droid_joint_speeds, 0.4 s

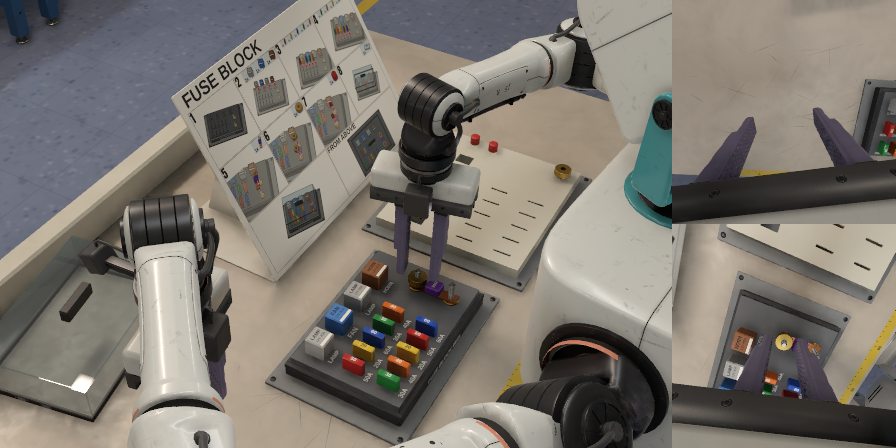R joints 81 28 -78 111 -95 100 152, 390 -77 54, 0 0 -100, -94 -34 0, 33. L joints 135 67 -124 113 -72 91 60, 391 334 146, 0 -1 -100, 32 -95 0, 80. Torso joints 301. Base. Camera -100 726 953, 46 -59 -66, -79 -62 0

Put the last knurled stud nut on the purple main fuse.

[0.04, 0.28, 0.09, 0.16, 0.11, 0.06, -0.52, 0.70, 0.00, 0.00, 0.00, 0.00, 0.00, 0.00, 0.00, 0.37, 0.000, 0.000, 0.000, 0.000]
